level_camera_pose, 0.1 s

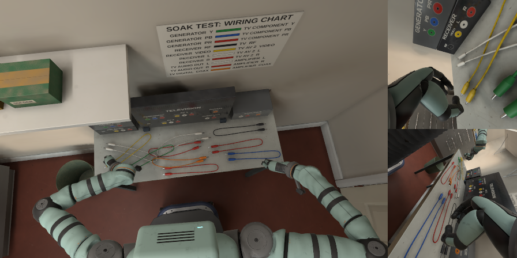R 334 1093 166, 8 91 40, -98 0 18, 8, tips 14 25 91, 15 54 92, 5 37 62. L -380 1173 158, -36 91 -19, 60 7 -80, 8, tips 15 -25 90, 15 -54 91, 6 -36 62. Base. Camera 1218, 0 96 28, 100 0 0
R583773292508591540402500518008t500500500i500500500m500500500 L405793290464591481560507420008t500500500i500500500m500500500 B500500500

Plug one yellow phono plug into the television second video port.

R584773292508591540402500518008 L405793290464591481559507420008i500501500
